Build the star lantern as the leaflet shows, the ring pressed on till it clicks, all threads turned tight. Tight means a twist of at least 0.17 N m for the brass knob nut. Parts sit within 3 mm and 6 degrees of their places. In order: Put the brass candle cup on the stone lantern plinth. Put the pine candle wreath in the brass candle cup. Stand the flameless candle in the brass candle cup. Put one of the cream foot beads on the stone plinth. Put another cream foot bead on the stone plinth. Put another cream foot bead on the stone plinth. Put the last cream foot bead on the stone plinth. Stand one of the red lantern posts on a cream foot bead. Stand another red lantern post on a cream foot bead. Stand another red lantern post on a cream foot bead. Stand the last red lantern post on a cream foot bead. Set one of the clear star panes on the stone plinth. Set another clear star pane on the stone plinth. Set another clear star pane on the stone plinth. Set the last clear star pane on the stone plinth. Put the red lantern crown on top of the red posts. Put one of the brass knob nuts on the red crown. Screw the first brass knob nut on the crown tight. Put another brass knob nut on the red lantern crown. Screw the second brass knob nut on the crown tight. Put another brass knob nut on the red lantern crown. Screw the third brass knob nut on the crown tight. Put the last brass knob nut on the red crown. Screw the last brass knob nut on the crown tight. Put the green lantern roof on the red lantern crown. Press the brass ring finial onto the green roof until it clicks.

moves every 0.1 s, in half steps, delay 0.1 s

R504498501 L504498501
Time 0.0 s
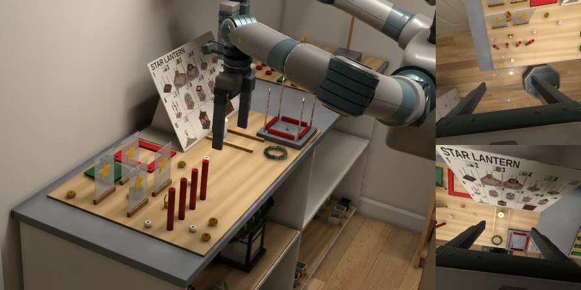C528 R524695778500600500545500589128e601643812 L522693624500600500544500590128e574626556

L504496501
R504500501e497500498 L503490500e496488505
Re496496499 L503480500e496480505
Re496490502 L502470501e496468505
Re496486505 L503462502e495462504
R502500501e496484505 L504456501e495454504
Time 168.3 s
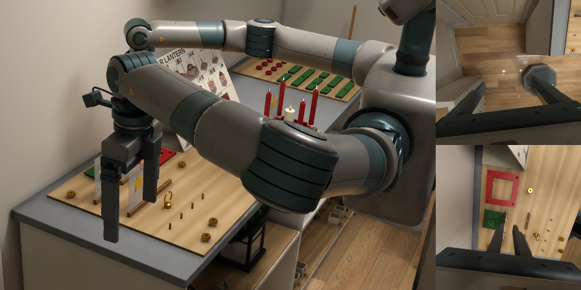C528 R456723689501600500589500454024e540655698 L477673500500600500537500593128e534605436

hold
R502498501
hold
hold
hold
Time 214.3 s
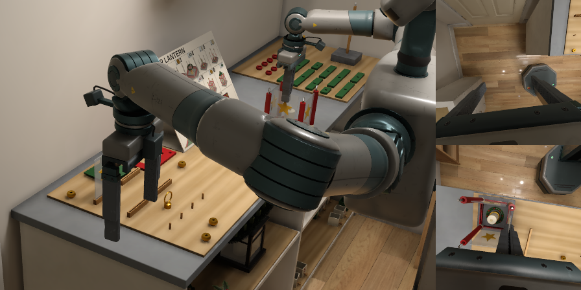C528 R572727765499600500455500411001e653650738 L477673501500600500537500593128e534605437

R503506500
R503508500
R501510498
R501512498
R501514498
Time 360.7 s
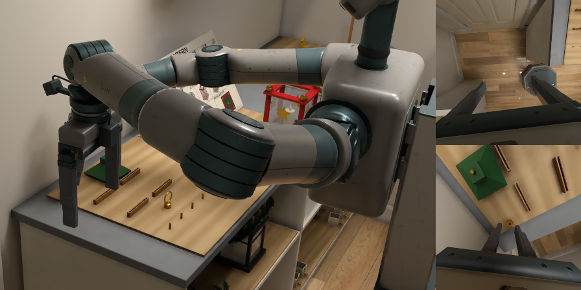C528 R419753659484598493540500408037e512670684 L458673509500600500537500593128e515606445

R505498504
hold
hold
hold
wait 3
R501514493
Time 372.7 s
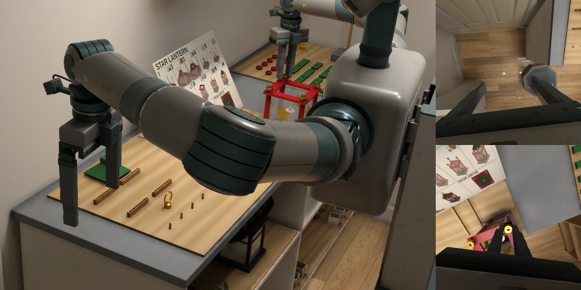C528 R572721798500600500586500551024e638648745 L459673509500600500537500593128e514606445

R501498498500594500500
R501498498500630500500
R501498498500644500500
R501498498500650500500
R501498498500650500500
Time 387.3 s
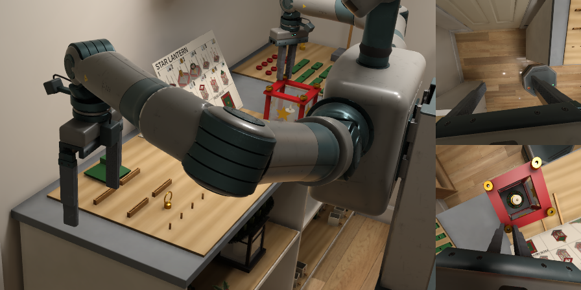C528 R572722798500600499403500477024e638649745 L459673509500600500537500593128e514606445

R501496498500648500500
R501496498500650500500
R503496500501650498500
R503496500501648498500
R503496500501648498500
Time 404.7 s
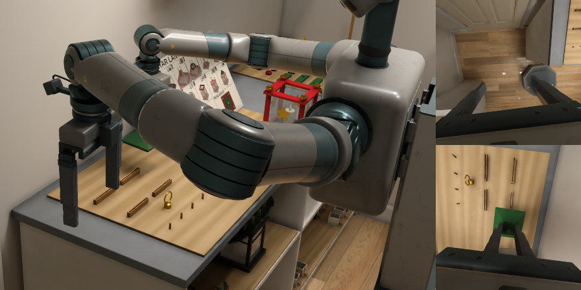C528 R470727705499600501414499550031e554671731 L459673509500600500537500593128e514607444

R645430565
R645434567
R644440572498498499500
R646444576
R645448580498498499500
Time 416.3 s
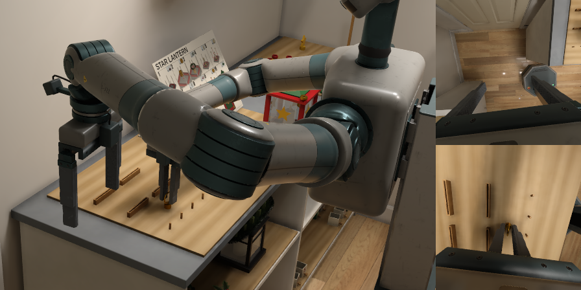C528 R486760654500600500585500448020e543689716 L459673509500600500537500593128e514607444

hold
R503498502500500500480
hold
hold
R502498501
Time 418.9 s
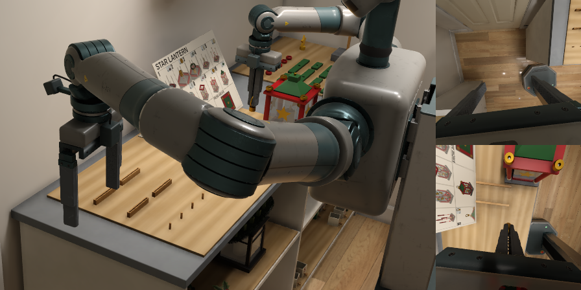C528 R547715736500600500588500452003e632650746 L459673509500600500537500593128e514606444

R597436626501498498500
R597436626
R597436626500498500500
R597436626502498501500e556484480
R593440621503496500500e544492483
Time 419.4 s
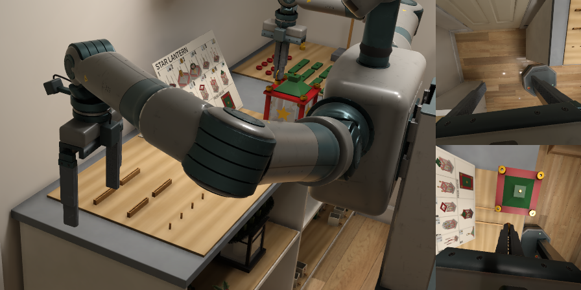C528 R568701765499600499589500454003e649644741 L459673509500600500537500593128e514606444

R581458604
R563480579
R539502548
R518514522
R505518506
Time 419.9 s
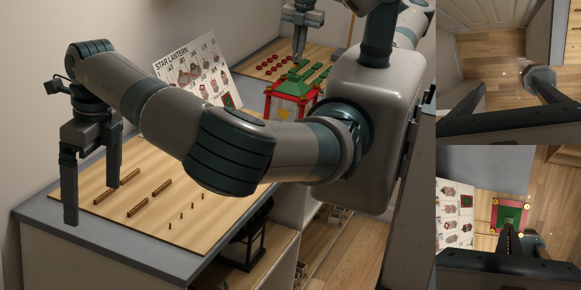C528 R579699779500600500589500455003e653643739 L459673509500600500537500593128e514606445

R502516501
R501510498
hold
hold
hold
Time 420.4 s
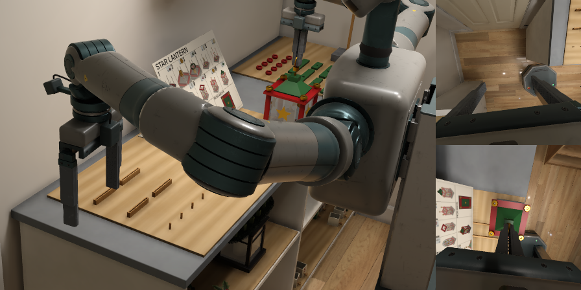C528 R579701779500600500589500455003e653643739 L459673509500600500537500593128e514606445

hold
hold
R501496496
R499496494
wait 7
R501500498499500502500
R503504500
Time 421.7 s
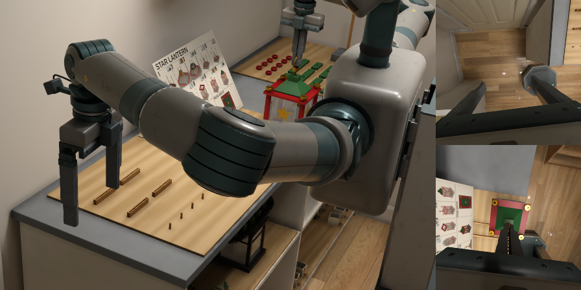C528 R578701778500600500589500455003e653643739 L459673509500600500537500593128e514606445

hold
hold
R502502497
R502506497
R502510497
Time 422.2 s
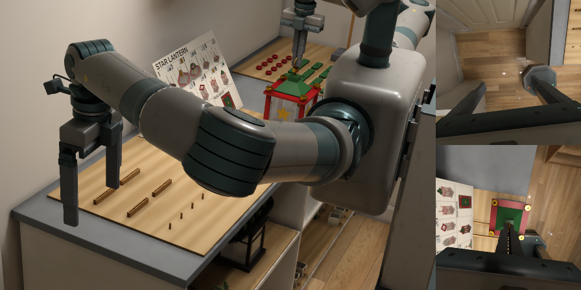C528 R578702778499600500589501455003e654643739 L459673509500600500537500593128e514606445

R501512498
R501514498
R501514498500498500500
R501510498
hold
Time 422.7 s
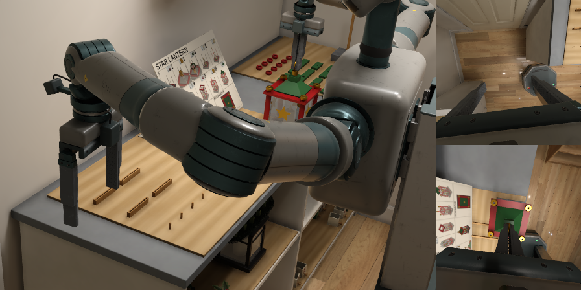C528 R578705778500600500589500455003e654643739 L459673509500600500537500593128e514606445

R501504498500500500500
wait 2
R501510498
R501516498
R501522498
R503528500
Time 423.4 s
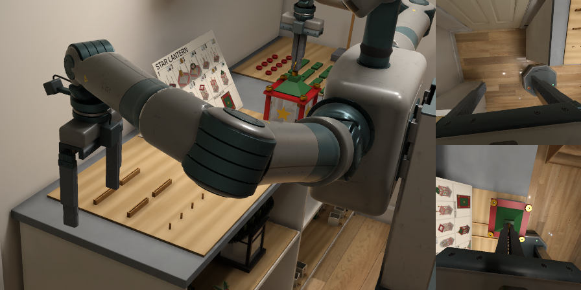C528 R578705778499600500589501455003e654643739 L459673509500600500537500593128e514606445

R501532498
R501536498
R501538498
hold
hold
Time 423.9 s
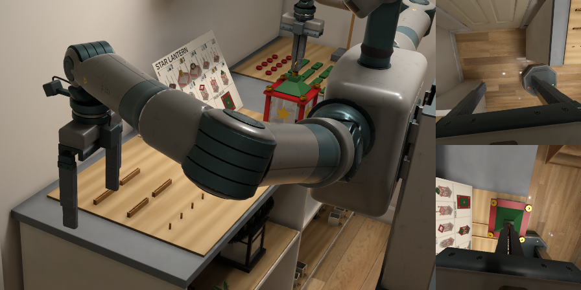C528 R578705778499600501589501455004e654643739 L459673508500600500537500593128e514606445

R501532498
R501520498
R501506498
R501500498
R501492498
R501488498
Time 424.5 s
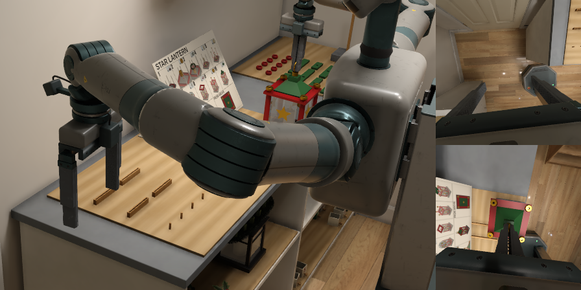C528 R578706778500600500589500455003e654643739 L459673509500600500537500593128e514606445

R502484497
hold
R502490497
R501494498
hold
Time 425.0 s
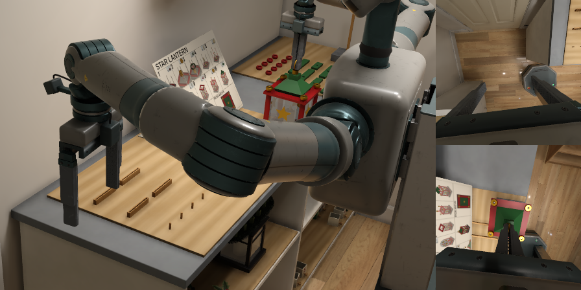C528 R578704778500600500590500455003e654643739 L459673509500600500537500593128e514606445

hold
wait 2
R502500497
R502504497
R502508497
R501508498
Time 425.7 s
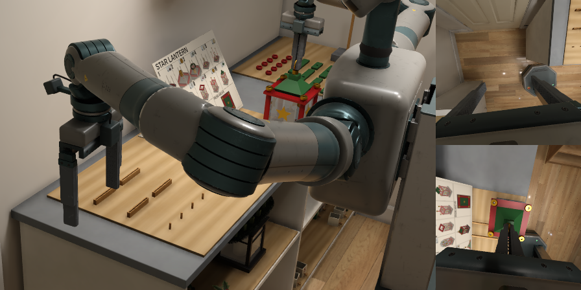C528 R578705778499600500590500455003e654643739 L459673509500600500537500593128e514606445

R501506498
hold
hold
R501500498500500500510
hold
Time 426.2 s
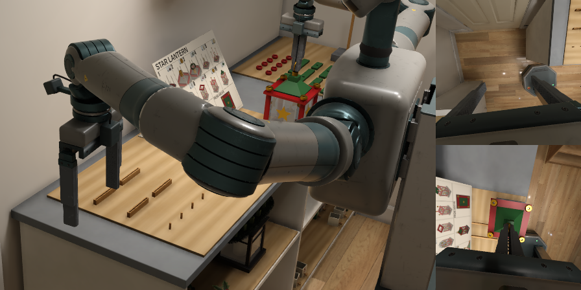C528 R578706778500600500589500455013e654643739 L459673509500600500537500593128e514606445

hold
R502498497
R502494497
R502472497
R504444495500500500540
R505410481500500500540
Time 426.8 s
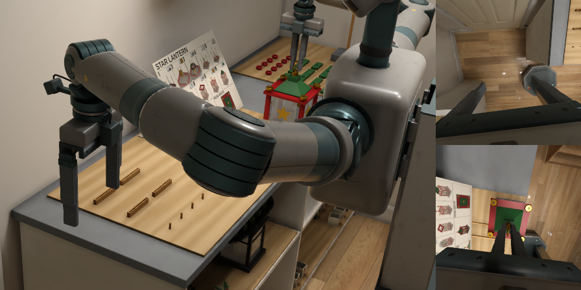C528 R579702778500600500589500455013e654643739 L459673509500600500537500593128e514606445

R509390462500500500540
R515386438500500500540
R519398424500500500540e515500494
R518422431500500500540
R513446447500500500535
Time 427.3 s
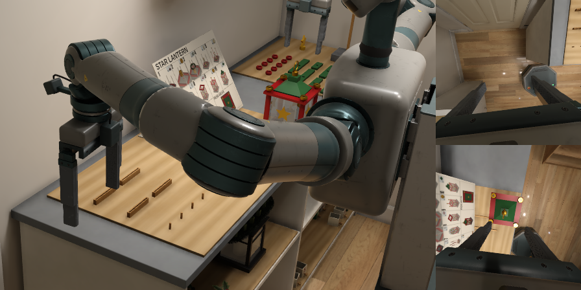C528 R581682767499600500589501455122e656642738 L459673509500600500537500593128e514606445

R508472471
R504486485
hold
hold
hold
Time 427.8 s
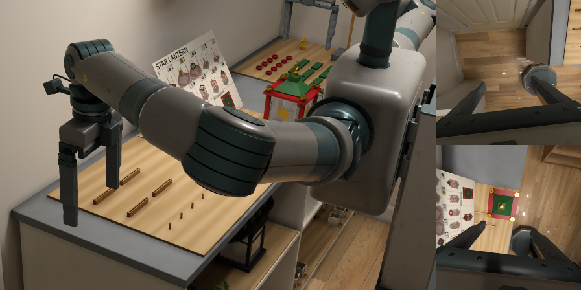C528 R582678764500600500589500455128e657642737 L459673509500600500537500593128e514606445

hold
hold
hold
hold
hold
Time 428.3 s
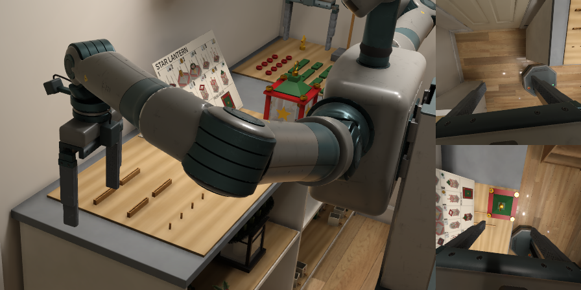C528 R582678764500600500589500455128e656642737 L459673509500600500537500593128e514606445

hold
hold
hold
hold
hold
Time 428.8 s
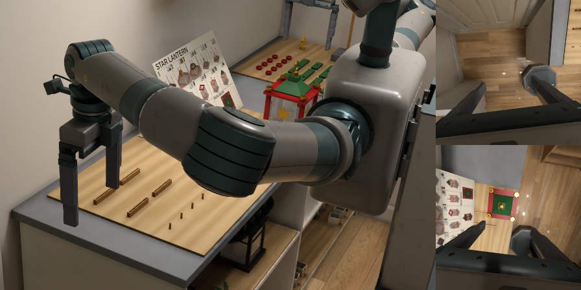C528 R582678764500600500589500455128e656642737 L459673509500600500537500593128e514606445

done
